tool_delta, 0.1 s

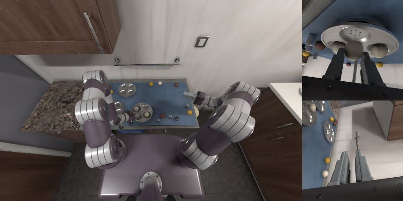R 239 581 419, -92 7 39, -7 -100 2, 16. L -117 759 343, 52 71 47, -67 1 74, 34. Base. Head 0 57. Camera 1732, 0 84 54, 100 0 0

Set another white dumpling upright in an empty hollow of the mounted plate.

R500500500 L509499516500500500499 B500500500 E501500
